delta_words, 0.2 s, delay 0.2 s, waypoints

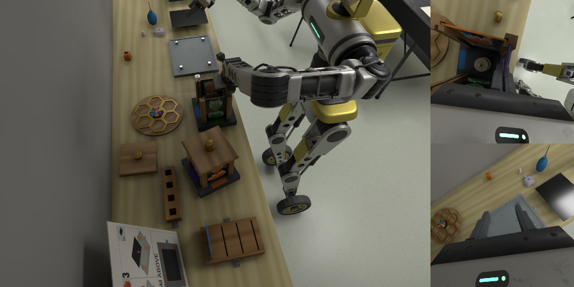R -115 716 1154, -70 71 13, 18 0 98, 54. L 38 836 794, -8 92 39, 98 0 20, 2. Base. Camera 972, -1 84 54, 100 1 0

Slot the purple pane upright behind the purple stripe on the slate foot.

R right 0 ccw 1 L down 12 tipaway 0 close 2 B500500500
